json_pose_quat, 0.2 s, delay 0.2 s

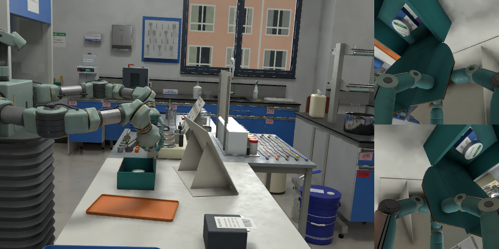R 669 -135 1019, 28 62 -74, -19 79 59, 5, tips 0 -10 134, 14 8 133, -5 3 133. L 666 150 1018, 28 -61 -74, 18 79 -58, 18, tips 0 31 134, 11 -6 133, -6 -3 133. Base. Camera 704 -1581 1389, 6 98 -17, 100 -5 5
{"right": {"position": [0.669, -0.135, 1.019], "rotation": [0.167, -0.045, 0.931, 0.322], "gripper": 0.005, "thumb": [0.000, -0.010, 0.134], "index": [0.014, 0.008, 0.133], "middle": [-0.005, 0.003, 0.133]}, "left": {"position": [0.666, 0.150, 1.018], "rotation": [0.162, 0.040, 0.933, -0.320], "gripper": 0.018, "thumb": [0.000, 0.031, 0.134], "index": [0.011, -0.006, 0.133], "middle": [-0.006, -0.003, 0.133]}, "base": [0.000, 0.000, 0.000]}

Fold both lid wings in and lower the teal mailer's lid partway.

{"right": {"position": [0.669, -0.135, 1.020], "gripper": 0.001, "thumb": [0.000, 0.000, 0.127], "index": [0.002, 0.002, 0.125], "middle": [0.007, -0.004, 0.123]}, "left": {"position": [0.665, 0.150, 1.018], "gripper": 0.011, "thumb": [0.000, 0.016, 0.127], "index": [-0.011, 0.006, 0.115], "middle": [0.011, 0.006, 0.115]}}
